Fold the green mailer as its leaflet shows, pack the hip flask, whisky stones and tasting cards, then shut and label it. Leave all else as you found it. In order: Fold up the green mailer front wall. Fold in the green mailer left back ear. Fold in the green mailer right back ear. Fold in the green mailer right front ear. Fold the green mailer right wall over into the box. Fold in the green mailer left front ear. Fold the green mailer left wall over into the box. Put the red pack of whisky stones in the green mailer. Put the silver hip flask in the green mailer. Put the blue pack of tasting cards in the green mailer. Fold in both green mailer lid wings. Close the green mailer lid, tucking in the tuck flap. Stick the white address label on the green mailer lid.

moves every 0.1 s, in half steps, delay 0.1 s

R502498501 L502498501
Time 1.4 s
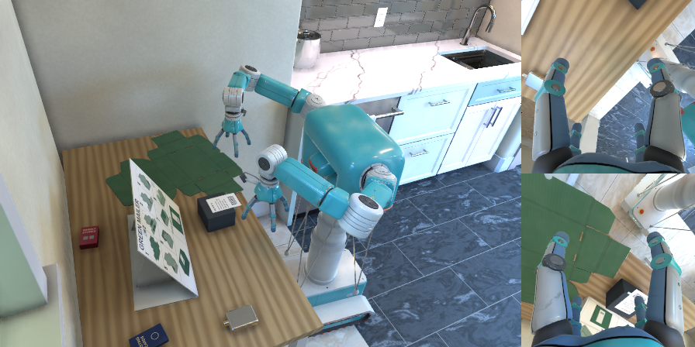C539 R490727574500600500530500405126t500427623i572500623m500572623r428500623e504685644 L523721472500600500470500595126t500573623i573500623m500427623r427500623e582681432

R502492501 L502492501
R502478501e495506497 L502478501e495502497
R502460501e492502494 L502460501e491496498
R502450499e495492491 L502450499e492486500
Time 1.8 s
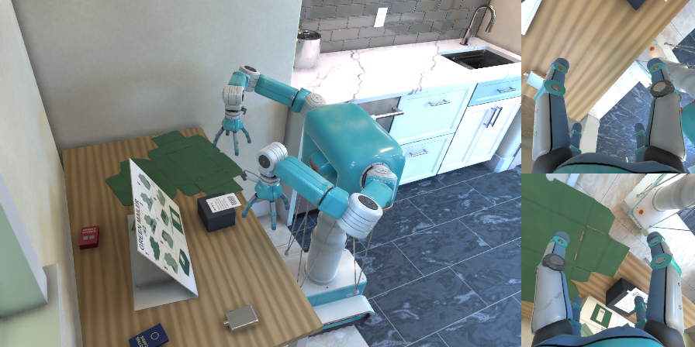C539 R491723575500600500530500405126t500427623i572500623m500572623r428500623e503686644 L523717472500600500470500595126t500573623i573500623m500427623r427500623e581680432

R502450499e497486490 L502450499e494480502
R502456501e498484494 L502456501e494478502
R502458501e499478496 L501458502e496474501
R500456500e501474496 L501454502e496470501
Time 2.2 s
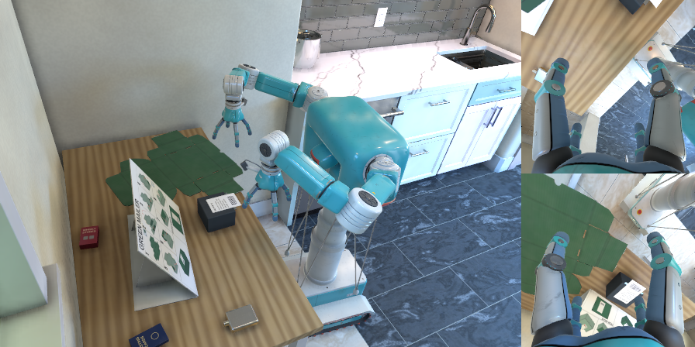C539 R491714575500600500530500405126t500427623i572500623m500572623r428500623e503683642 L523708472500600500470500595126t500573623i573500623m500427623r427500623e580677432

R502452499e500474494 L502452499e496470501
R502454499e500476494 L502456499e496472501
R501466502e499482496 L500466500e498476501
R500482500e499496496 L501480502e498490499
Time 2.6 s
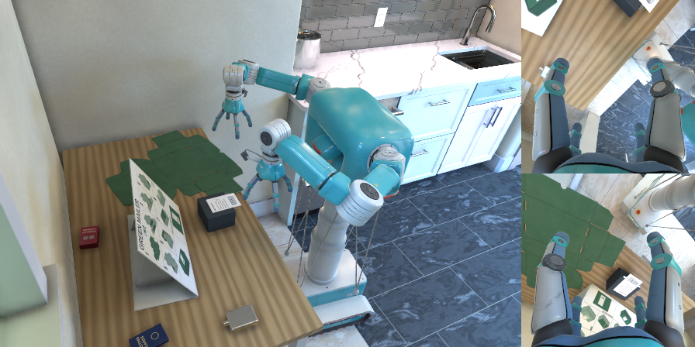C539 R491704575500600500530500405126t500427623i572500623m500572623r428500623e503676641 L523698472500600500470500595126t500573623i573500623m500427623r427500623e579669433

Re499508496 Le498502499
hold
L502498499
hold
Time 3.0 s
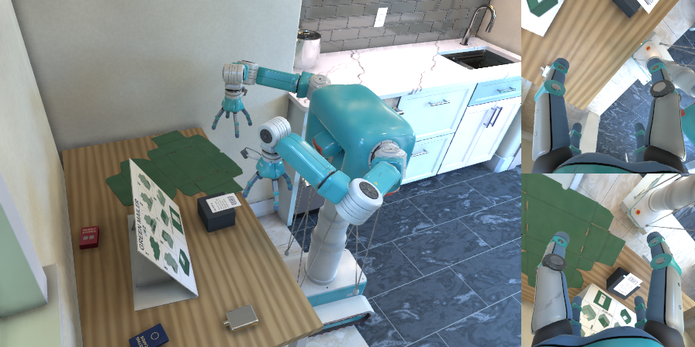C539 R490704574500600501530501405126t500427623i572500623m500572623r428500623e503677640 L523698472500600500470500595126t500573623i573500623m500427623r427500623e578669433

hold
R502496501 B501500497
B503500490
B506500478
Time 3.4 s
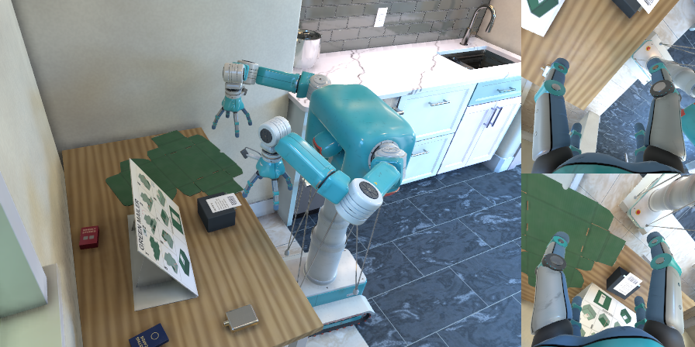C539 R490704575500600500530501404126t500427623i572500623m500572623r428500623e502677640 L523698472500600500470500595126t500573623i573500623m500427623r427500623e578669433

B509499465
L501496504 B512498456
R499498502 L497498503 B515496450
B518495445
